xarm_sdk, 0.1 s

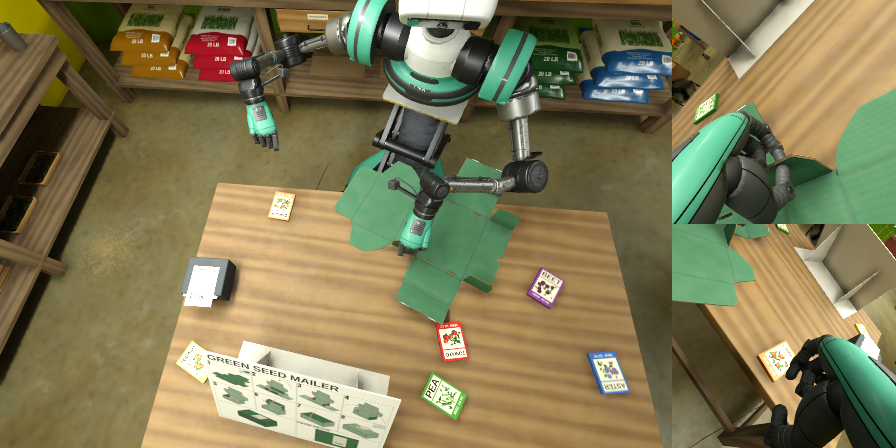R 466 -343 934, -1 -1 -100, 71 71 -1, 18, tips 17 24 106, 17 70 108, 6 43 74, -10 40 66, -21 39 60. L 561 153 833, 0 0 -100, -100 -8 0, 0, tips 17 -41 106, 19 -55 108, 6 -45 63, -10 -43 56, -22 -42 51. Base. Camera 947 162 1778, -34 -22 -91, -46 89 -4
right.set_servo_cartesian([465.7, -342.7, 934.0, -179.4, -0.1, 134.9])
right.set_gripper_position(158)
right.move_thumb(17.1, 23.8, 106.1)
right.move_index(17.0, 70.1, 107.7)
right.move_middle(6.1, 43.4, 74.4)
right.move_ring(-9.6, 40.2, 66.2)
right.move_little(-20.7, 38.7, 59.7)
left.set_servo_cartesian([561.4, 153.0, 832.9, 180.0, -0.1, -85.2])
left.set_gripper_position(0)
left.move_thumb(17.1, -41.5, 106.2)
left.move_index(19.0, -55.2, 108.0)
left.move_middle(6.4, -45.1, 63.1)
left.move_ring(-9.9, -43.0, 55.8)
left.move_little(-21.9, -41.9, 50.6)
base.move(0.0, 0.0, 0.0)

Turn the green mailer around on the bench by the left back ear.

right.set_servo_cartesian([465.7, -342.4, 933.9, -179.4, -0.1, 134.9])
right.set_gripper_position(161)
right.move_thumb(16.3, 23.2, 106.1)
right.move_index(16.7, 69.5, 107.6)
right.move_middle(6.0, 43.4, 73.8)
right.move_ring(-9.6, 40.2, 65.9)
right.move_little(-21.3, 38.6, 59.7)
left.set_servo_cartesian([571.3, 173.9, 833.1, 179.9, -0.1, -71.3])
left.move_thumb(21.1, -63.3, 88.9)
left.move_index(23.5, -34.2, 91.4)
left.move_middle(6.5, -44.7, 63.4)
left.move_ring(-10.3, -42.4, 56.0)
left.move_little(-21.2, -41.1, 51.2)
base.move(-0.1, 0.0, 0.0)
